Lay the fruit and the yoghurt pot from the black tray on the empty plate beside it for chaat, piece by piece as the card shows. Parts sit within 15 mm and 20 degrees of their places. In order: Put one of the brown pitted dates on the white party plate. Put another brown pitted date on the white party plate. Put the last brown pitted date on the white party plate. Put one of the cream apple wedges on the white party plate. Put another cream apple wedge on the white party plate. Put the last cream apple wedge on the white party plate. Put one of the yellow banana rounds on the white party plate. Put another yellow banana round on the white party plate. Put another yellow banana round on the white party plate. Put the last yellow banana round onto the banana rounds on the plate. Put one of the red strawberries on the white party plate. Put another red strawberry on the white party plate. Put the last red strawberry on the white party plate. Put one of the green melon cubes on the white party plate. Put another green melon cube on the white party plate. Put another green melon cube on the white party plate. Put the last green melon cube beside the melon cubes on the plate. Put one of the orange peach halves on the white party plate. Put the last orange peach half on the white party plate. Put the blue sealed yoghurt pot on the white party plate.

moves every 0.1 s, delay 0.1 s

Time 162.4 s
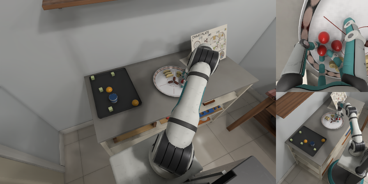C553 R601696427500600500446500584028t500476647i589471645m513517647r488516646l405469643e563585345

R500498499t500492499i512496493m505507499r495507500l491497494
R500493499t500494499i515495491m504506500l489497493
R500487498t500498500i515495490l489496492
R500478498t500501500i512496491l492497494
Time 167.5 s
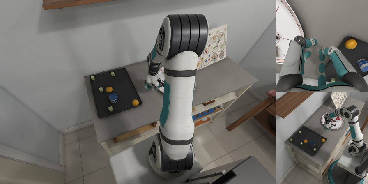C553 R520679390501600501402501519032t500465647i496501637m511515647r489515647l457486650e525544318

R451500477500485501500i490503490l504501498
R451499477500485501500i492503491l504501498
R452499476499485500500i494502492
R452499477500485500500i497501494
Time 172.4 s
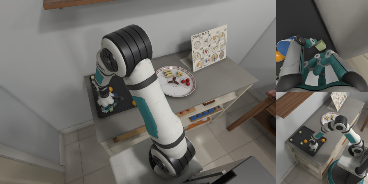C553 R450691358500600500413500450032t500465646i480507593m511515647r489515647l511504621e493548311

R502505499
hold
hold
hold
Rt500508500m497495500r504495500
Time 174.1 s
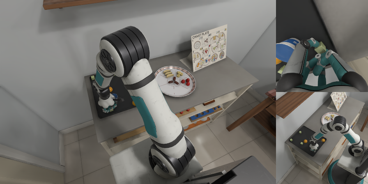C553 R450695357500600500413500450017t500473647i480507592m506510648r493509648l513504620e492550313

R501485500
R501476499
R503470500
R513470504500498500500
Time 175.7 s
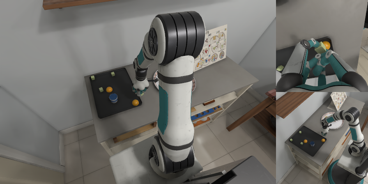C553 R503677378500600500424500435017t500474647i480507592m506510648r493510648l513504620e519540310

R549500518500494499500
R549500518501495500500
R548499518501495500500
R548499518500495499500
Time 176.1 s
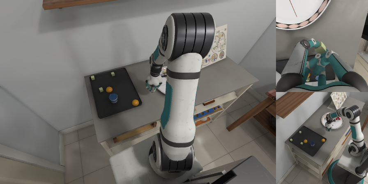C553 R527677387499600500431500428017t500474647i480507592m506510648r493510648l513504620e527542315

R548500518500496499500
R548504518500496499500
R546509516500496499500
R535518512501496499500
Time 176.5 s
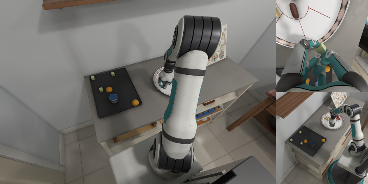C553 R548679396500600499436499423017t500474647i480507592m506510648r493510648l513504620e535546321

R523526508501497500500
R511528504
R503525500
R500517499
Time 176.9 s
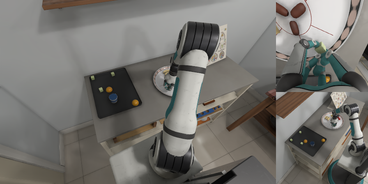C553 R557690399499600499439499421017t500474647i480507592m506510648r493510648l513504620e541553329

R499511499
R499505499
hold
hold
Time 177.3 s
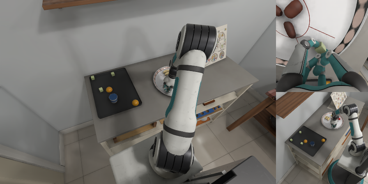C553 R557695399500600500439500421017t500474647i480507592m506510648r493510648l513504620e542556332

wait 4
R499499498
hold
hold
hold
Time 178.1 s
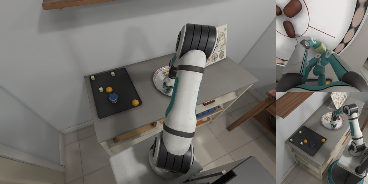C553 R557695399500600500439500421017t500474647i480507592m506510648r493510648l513504620e542556332

Rt500490500m504505500r496505500
hold
hold
Rt500496500
Rt500498500m501501500
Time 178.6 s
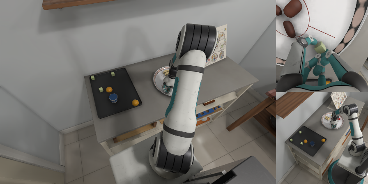C553 R557695399500600500439500421030t500465647i480507592m509514647r490513647l513504620e542556332

Rr500500499
Rm501500499r500500499
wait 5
R500493499
R500485499
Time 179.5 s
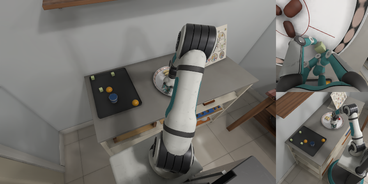C553 R557695399500600500439500421033t500463647i480507592m511515647r489514647l513504620e542556332

R500476499
R497471499500501500500
R486471502500510500500
R472476506500520500500
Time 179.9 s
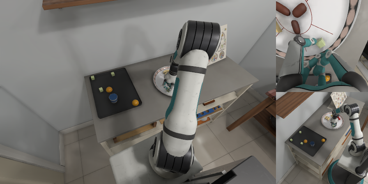C553 R556685399500600500438500421033t500463647i480507592m511515647r489514647l513504620e540551327

R459486509499526499500
R451495510499530499500
R448499511498532500500
R448500511497534500500
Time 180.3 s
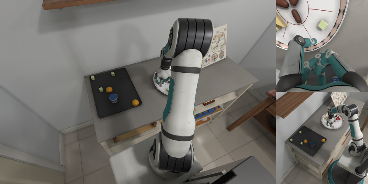C553 R540679403501600500413501450033t500463647i480507592m511515647r489514647l513504620e533550326

R449500512497536499500
R449499512496536500500
R449499511495537501500
R450499511495538502500
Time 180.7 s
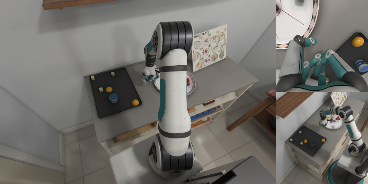C553 R516679408501600494400501501033t500463647i480507592m511515647r489514647l513504620e523554332

R451500511495537503500
R452500511495537503500
R453499511496538504500
R453499510496538505500
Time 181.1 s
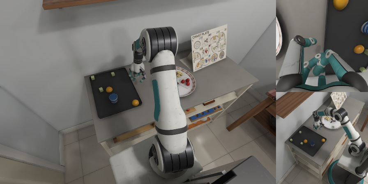C553 R494679413493599487417501556033t500463647i480507592m511515647r489514647l513504620e515561337

R453499510497537505500
R453500510498537505500
R452499510500538505500
R452499510500538504500
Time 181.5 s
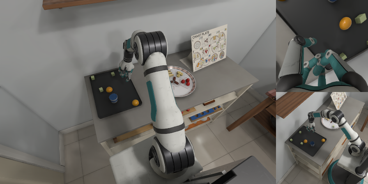C553 R472679418480597491461501592033t500463647i480507592m511515647r489514647l513504620e509566339

R451499510500538504500
R450499511501537503500
R451499510501535501500
R453498510501534501500
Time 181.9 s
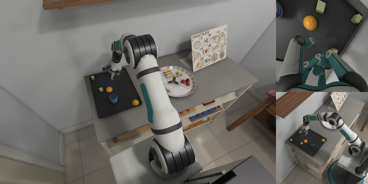C553 R449679423474596504518501598033t500463647i480507592m511515647r489514647l513504620e500569339

R453499510501533501500
R452499510501532500500
R453499510501530500500
R456499509501528501500
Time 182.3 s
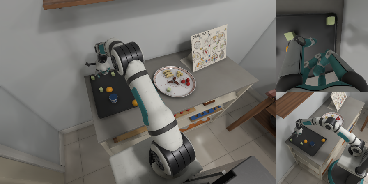C553 R430679428478596515559500581033t500463647i480507592m511515647r489514647l513504620e488577338

R464500508501523501500
R471502506501517500500
R481504504501512500500
R491506502501508501500
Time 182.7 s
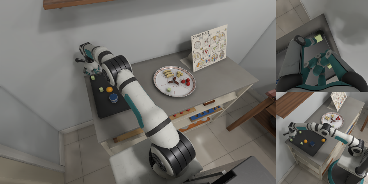C553 R410680432487596523586499550033t500463647i480507592m511515647r489514647l513504620e478592339

R497504501501504501500
R500501499
hold
hold
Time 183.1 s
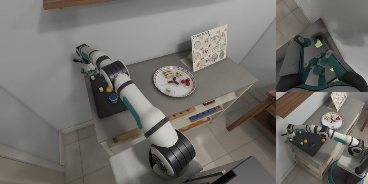C553 R408682433489596525590499543033t500463647i480507592m511515647r489514647l513504620e476597339

hold
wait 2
R503498500
hold
hold
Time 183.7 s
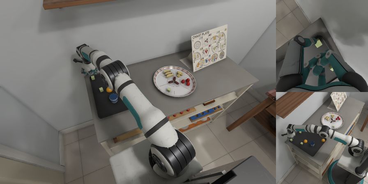C553 R408682433488596525590499544033t500463647i480507592m511515647r489514647l513504620e476596339

hold
R503504499500501500500
R504510499
R504514500500501500500
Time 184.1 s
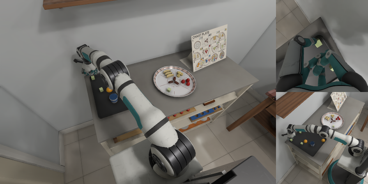C553 R408684433489596525590499543033t500463647i480507592m511515647r489514647l513504620e476596339

R503515500
R502512499500501501500
R501507499
R502502499500500500500
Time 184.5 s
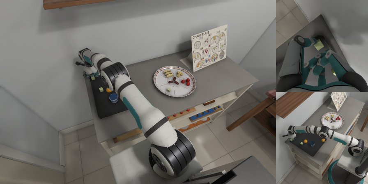C553 R409689433489596525591500542033t500463647i480507592m511515647r489514647l513504620e476599340

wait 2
R501499499
hold
R501501499
R502503499
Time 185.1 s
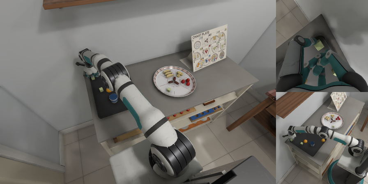C553 R409690433489596525591500542033t500463647i480507592m511515647r489514647l513504620e476600340

R502504499
R501504499
R501503499
R501503500
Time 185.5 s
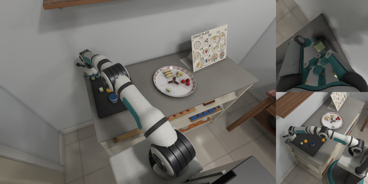C553 R409692433489596525591500542033t500463647i480507592m511515647r489514647l513504620e476601340

R502503500
R502503499
R502502499t500499500
Rt500496500
